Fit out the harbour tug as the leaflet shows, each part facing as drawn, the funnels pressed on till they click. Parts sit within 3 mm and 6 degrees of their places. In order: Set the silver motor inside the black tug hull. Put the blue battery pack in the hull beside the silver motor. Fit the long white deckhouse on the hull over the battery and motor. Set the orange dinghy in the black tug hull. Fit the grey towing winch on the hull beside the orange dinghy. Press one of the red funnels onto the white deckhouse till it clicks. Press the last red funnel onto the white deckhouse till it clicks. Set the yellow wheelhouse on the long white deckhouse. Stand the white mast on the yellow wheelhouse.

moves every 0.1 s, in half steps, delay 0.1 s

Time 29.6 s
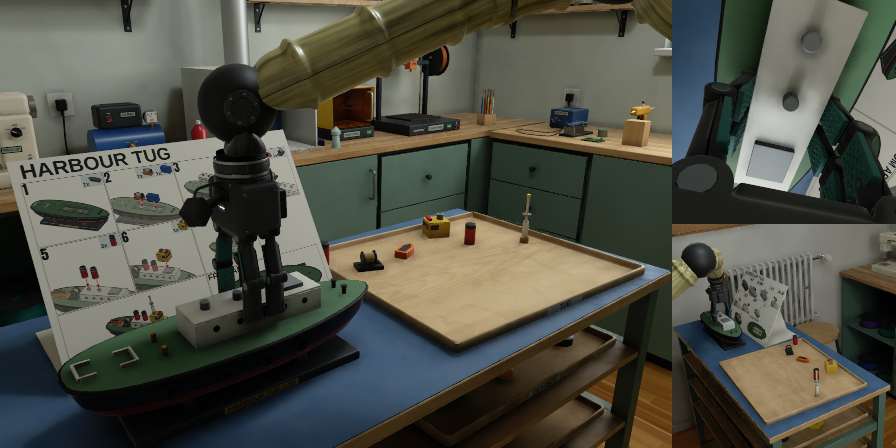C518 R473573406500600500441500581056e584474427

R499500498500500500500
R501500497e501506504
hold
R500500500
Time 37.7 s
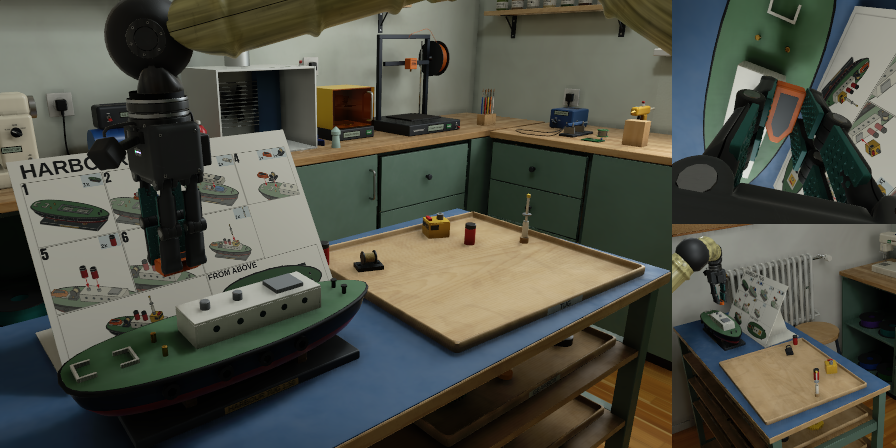C518 R452555398501600500436500577025e569473417

R437520417500508500500e433512446
R445540428500506500500e437520456
R458556444499506503500e448526470
R476556468e467526486
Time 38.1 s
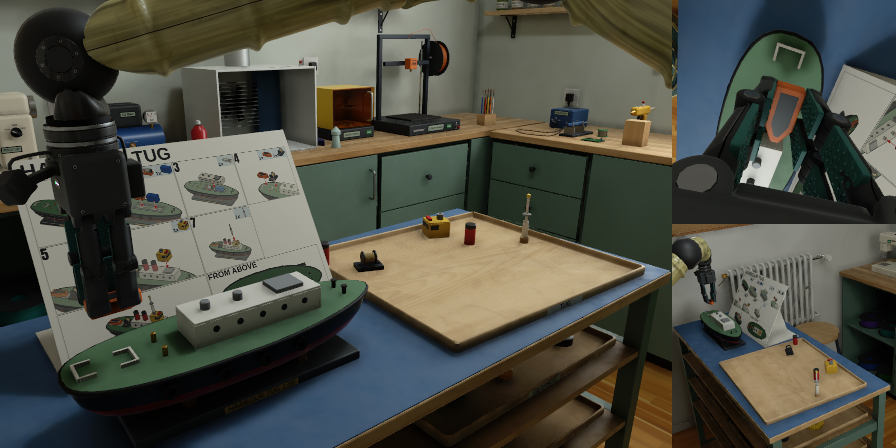C518 R439561382501600500440500580025e554475405

R492546488
R499530498
R500518500
R500508500
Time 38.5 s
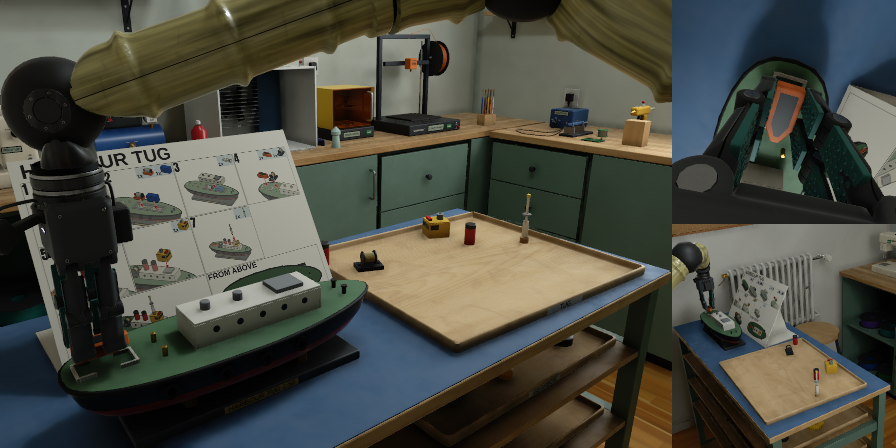C518 R436570379500600500441500581025e550480403

R502506499
R503504501
hold
R500500500
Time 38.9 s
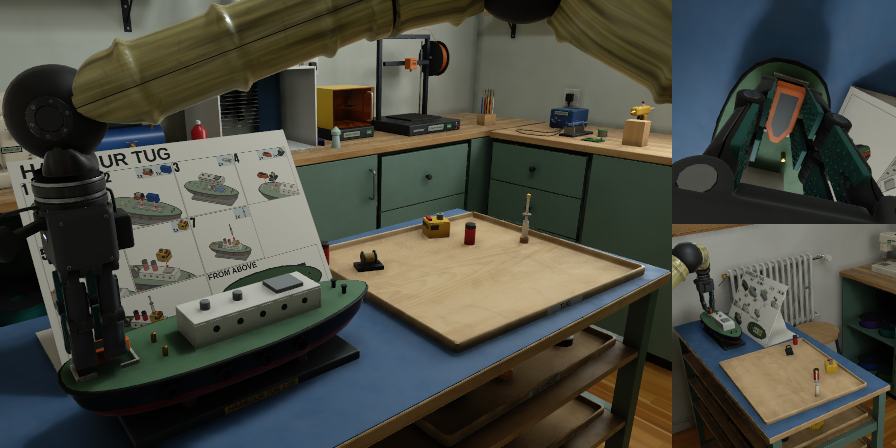C518 R437572379500600500441500581025e549480404

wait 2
R500502500
R500504500
R500506500
R500508500
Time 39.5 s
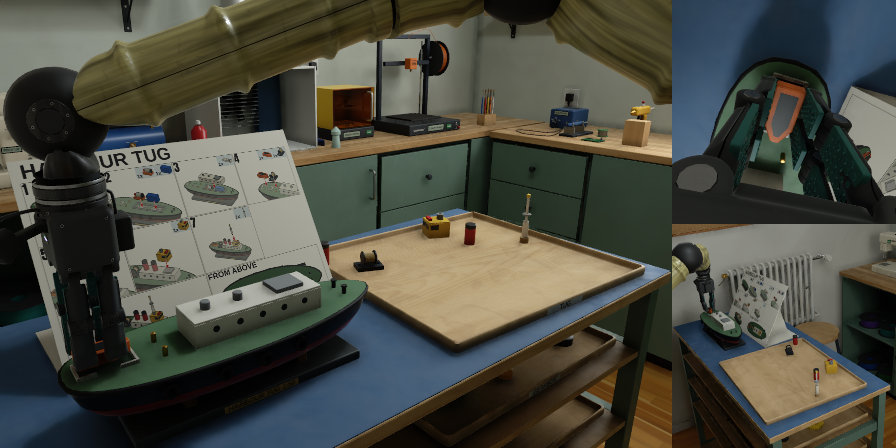C518 R437572379500600500441500581025e549480404

R502510499
R501512497
R500500500
hold
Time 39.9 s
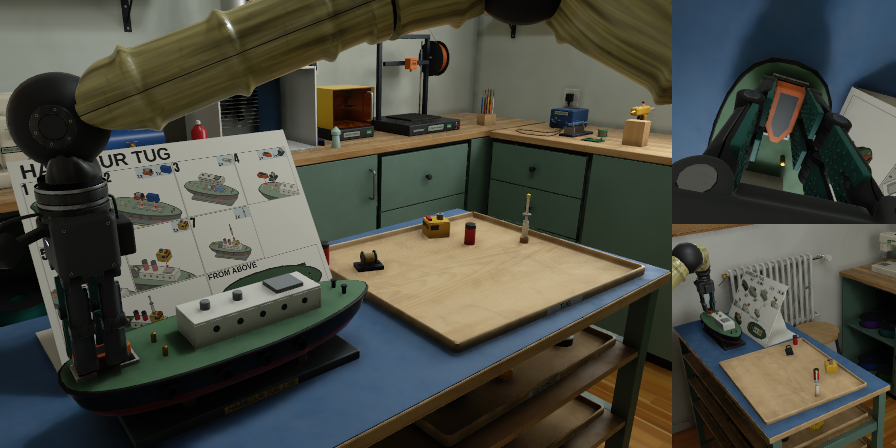C518 R437573379499600501441499581025e549481404

hold
hold
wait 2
R501500497
R499500496499500498500
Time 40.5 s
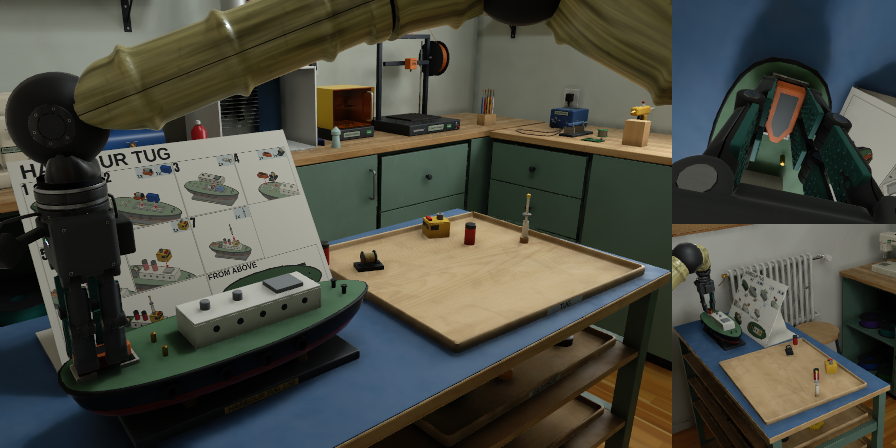C518 R437573379499600500441500581025e549481404

R501502494497498499500
hold
R502502499
hold
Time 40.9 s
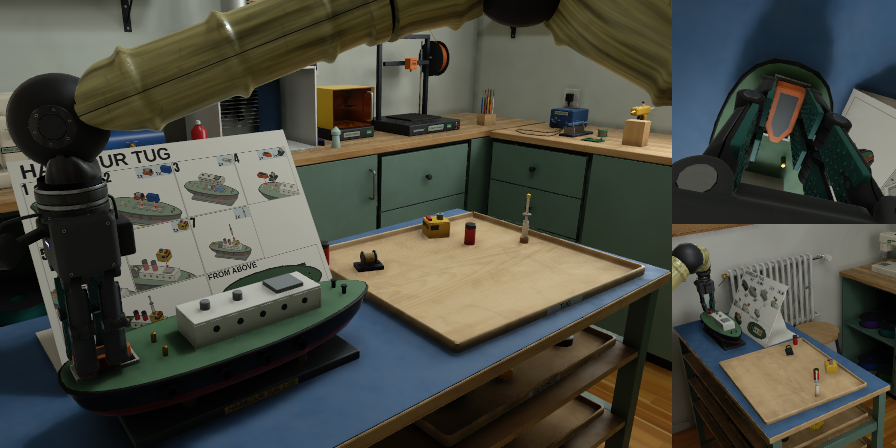C518 R437574379500600499440500580025e549481404

R501500502
R498500501
hold
R498500497
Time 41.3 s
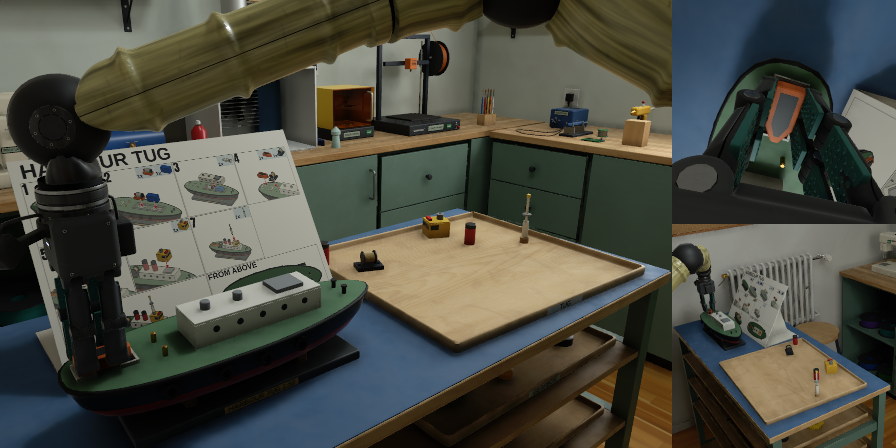C518 R437574379500600499440501580025e549481404

hold
R499500496500500500500
R501500497
R499504498
R500506500
hold
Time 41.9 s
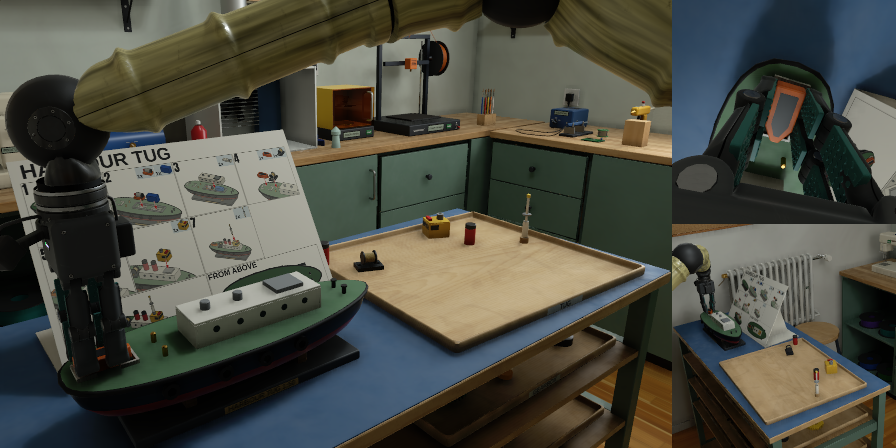C518 R437574379500600499440501580025e549481404

R499502498
hold
hold
R500500500
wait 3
R499500498500500500513
hold
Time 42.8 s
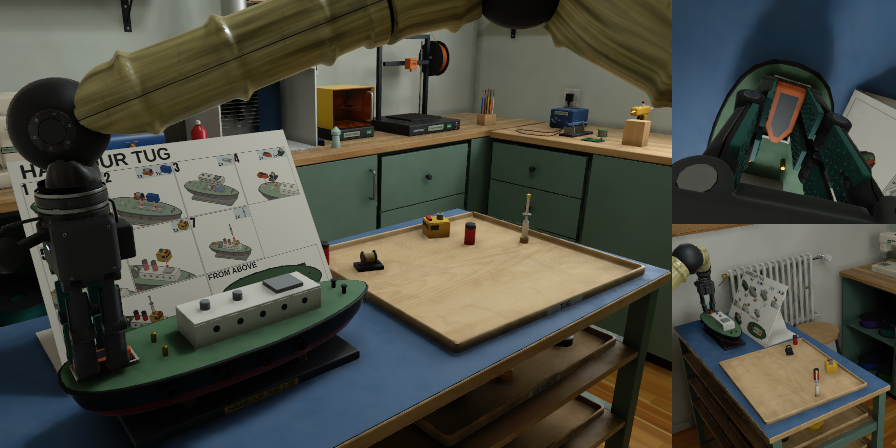C518 R437574379500600499440501580025e549481404

hold
hold
hold
hold
R503480501
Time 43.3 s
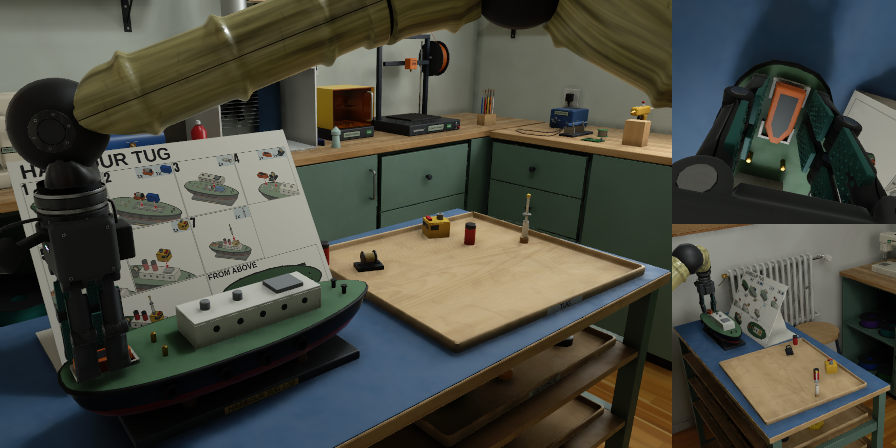C518 R437575379500600499440501580038e549482404

R506458506500504500500
R520436523500514500500
R537428540500524500506e547458517
R554440563500534500500e563460530
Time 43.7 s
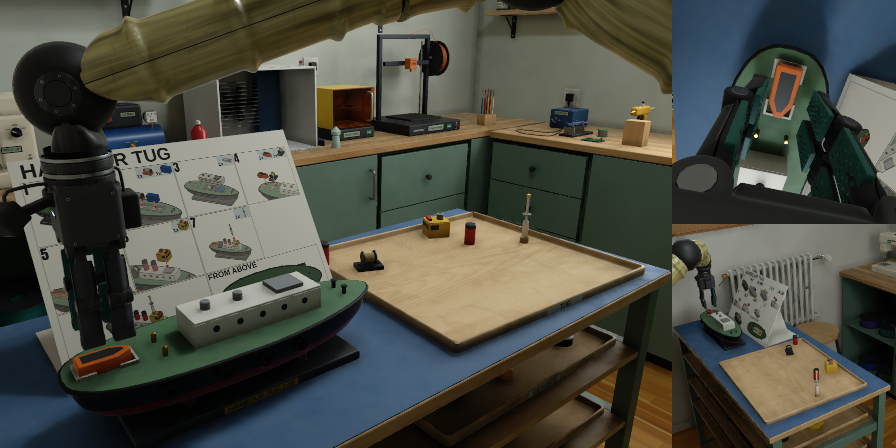C518 R439565382500600499446501584038e552477404

R566462576502540499500e569464535
R570482583501544497500e572470539
R572496582499546498500e570476537
R574504585501546497500e571480534
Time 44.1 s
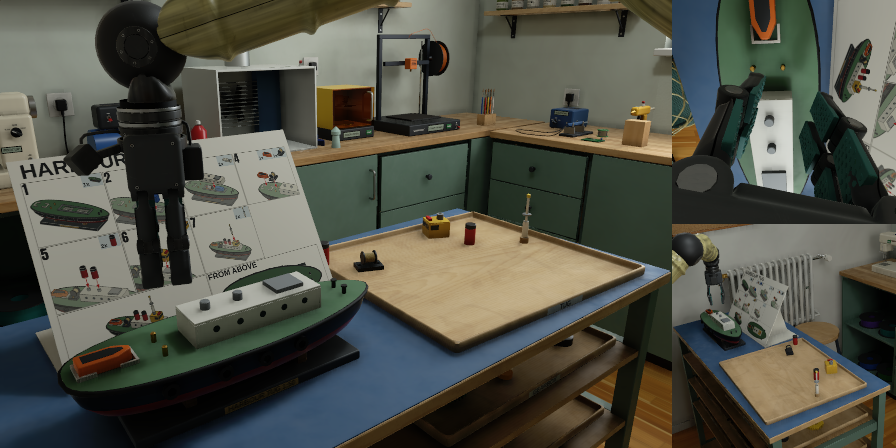C518 R454558398500600499474501597044e567469411

R574502585502544499500e569482531
R571502585502544499500e568482529
R571504585501546497500e567486528
R572504586501546497500e564488524
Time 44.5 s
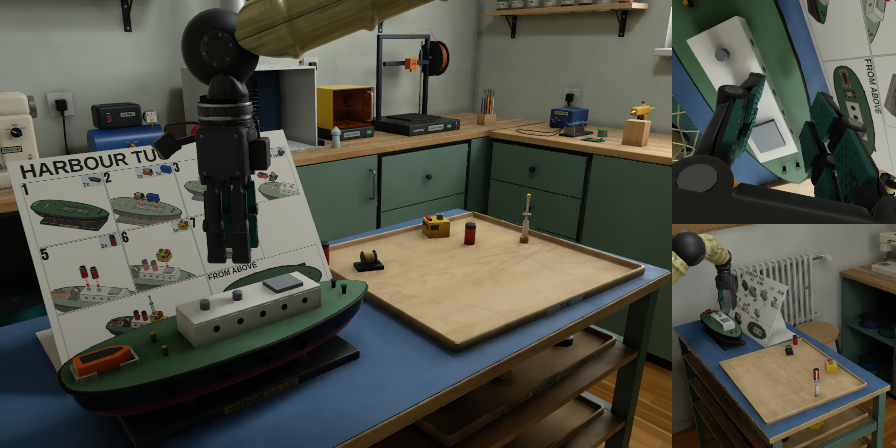C518 R470558417499600499508501600044e583465419

R572504586502546499500e565488522
R571502588502546499500e562490521
R569502586502544499500e558494519
R567506585502544499500e554496517
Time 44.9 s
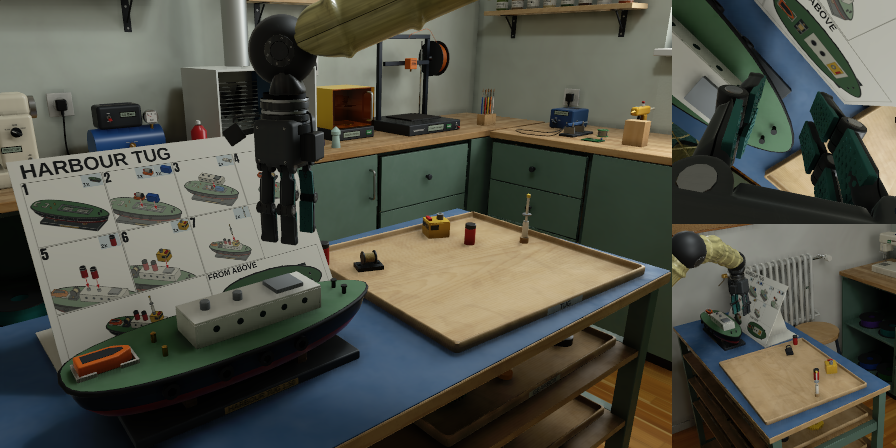C518 R486559436499600500542501591044e597463424

R566504588502546499500e550498514
R564502589502546499500e546500515
R561502591502544499500
R556504595501544497500
